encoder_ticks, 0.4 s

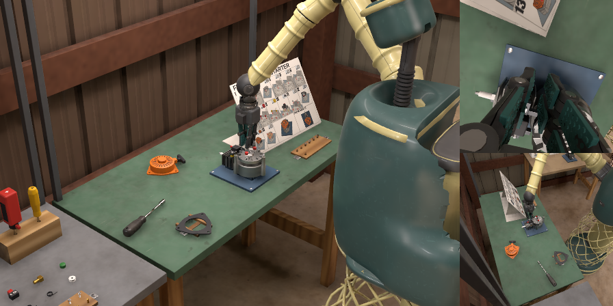R joints 131 22 17 107 -49 -37 130, 722 -243 106, 0 0 -100, -100 3 0, 16. Torso joints 707. Base. Camera -509 1472 1279, 53 -69 -50, -79 -61 0
3540,2298,2238,3264,1487,1628,3523,16,707,0,0,2048

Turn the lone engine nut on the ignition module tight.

3532,2293,2251,3250,1493,1614,3520,14,706,0,0,2047
